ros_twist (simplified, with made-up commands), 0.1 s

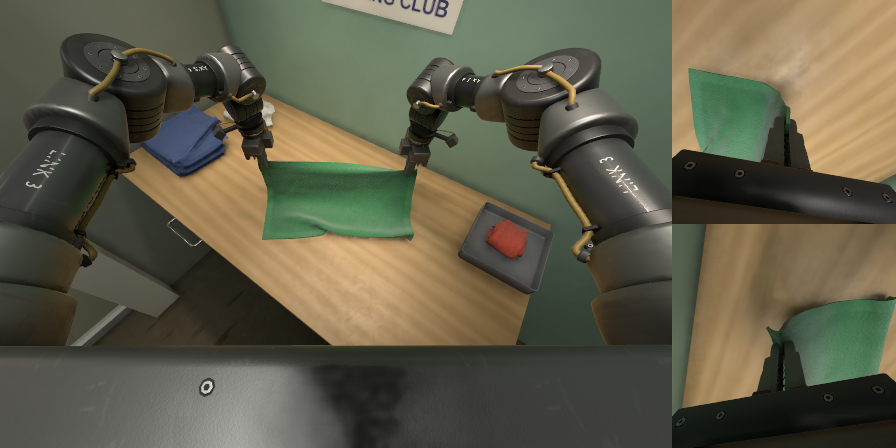R 682 -230 975, 5 -1 -100, -100 0 -5, 4. L 686 221 998, 5 0 -100, 100 0 5, 3. Base. Head 0 57. Camera 121 0 1533, 54 0 -84, 0 -100 0

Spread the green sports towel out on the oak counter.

right_twist: {linear: {x: 0.035, y: 0.001, z: 0.035}, angular: {x: -0.02, y: -0.34, z: 0.00}}
right_gripper: {position: 0.001}
left_twist: {linear: {x: 0.032, y: -0.005, z: 0.030}, angular: {x: -0.02, y: -0.34, z: 0.00}}
left_gripper: {position: 0.003}
cmd_vel: {linear: {x: 0.000, y: 0.000}, angular: {z: 0.00}}
head: {pan: 0.00, tilt: 0.00}
